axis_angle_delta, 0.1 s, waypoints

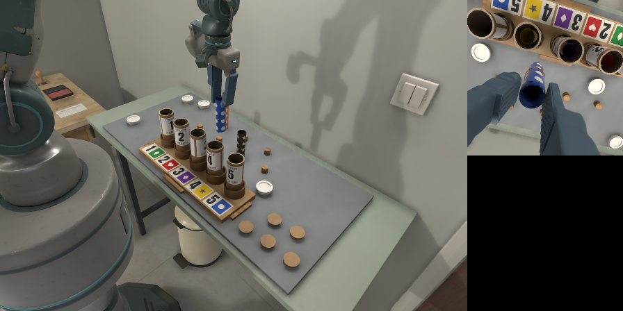R 479 101 273, 0 1 -100, -31 95 1, 28. Base. Camera 191 -571 667, 35 69 -63, 90 -43 3

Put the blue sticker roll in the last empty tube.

position: -0.1 -7.6 0.7; rotation: -0.98 0.17 0.00 1.6; gripper: 2.6
base: 0.0 0.0 0.0
